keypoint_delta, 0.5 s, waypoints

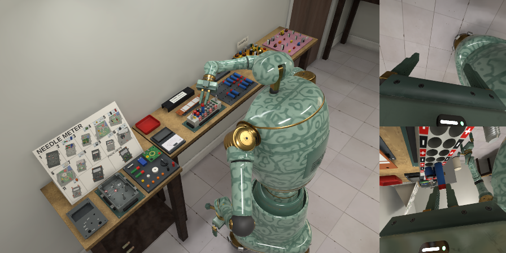R -3 1071 1219, -29 49 -82, 94 0 -33, 17. L 68 1486 714, 0 100 0, 70 0 71, 110. Base. Camera 1983, -5 71 70, 100 7 0

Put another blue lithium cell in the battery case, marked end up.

R500524499506500498496500502 L500500500501500499499500501
